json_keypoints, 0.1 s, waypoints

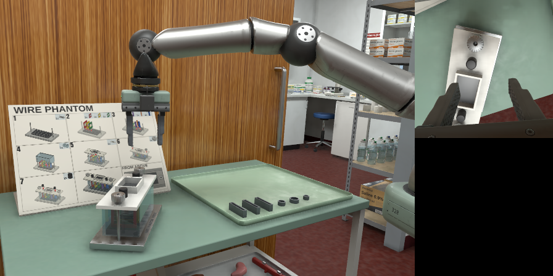R 702 -225 1064, 0 0 -100, -100 -6 0, 60. Base. Camera 739 644 1242, -21 -96 -19, -98 21 4
{"arm": {"points": [702.1, -224.2, 1184.1, 742.1, -222.5, 1064.1, 662.4, -227.0, 1064.0]}, "base": [0.0, 0.0, 0.000]}

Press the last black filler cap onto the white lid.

{"arm": {"points": [679.6, -216.7, 1209.5, 719.6, -214.6, 1089.5, 639.8, -219.2, 1089.5]}}
